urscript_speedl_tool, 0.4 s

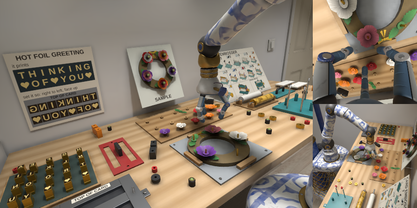R 175 273 615, 1 100 0, -95 1 33, 65, tips 0 -41 147, 35 20 147, -35 20 146. Base. Camera 344, -3 32 95, 100 9 0

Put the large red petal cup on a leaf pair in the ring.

speedl(in_tool([-0.199, 0.069, 0.009, 0.01, 0.01, -0.09]), a=5)
rq_move(138)
set_thumb([0.000, 0.000, 0.000])
set_index([0.000, 0.000, 0.000])
set_middle([0.000, 0.000, 0.000])
set_base([0.000, 0.000, 0.000])
